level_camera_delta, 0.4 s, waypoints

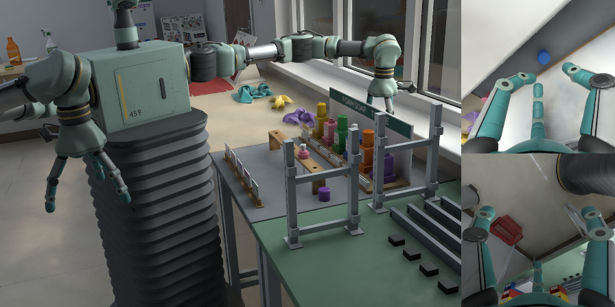R -312 382 812, 0 100 0, 83 0 56, 142, tips 0 -82 147, 71 41 147, -71 41 147. L 456 511 1451, -4 100 0, 10 0 -99, 35, tips 0 52 147, 11 -6 146, -10 -6 147. Base. Camera 620, -3 37 93, 100 9 0

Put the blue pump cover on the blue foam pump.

R500500500500500500500 L500593500500500499499t500500500i500500500m500500500 B500500500
